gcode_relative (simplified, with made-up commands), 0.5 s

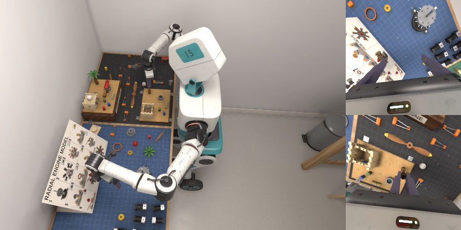R 345 -256 114, 2 0 -100, 25 -97 1, 16. L 480 421 168, 0 0 -100, -88 47 0, 128. Base. Camera 185 723 1314, -1 -53 -85, -100 -5 4

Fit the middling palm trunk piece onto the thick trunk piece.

T1 G91 G1 X0.3 Y-0.1 Z-44.6 A0.0 B0.0 C0.0 S9.1
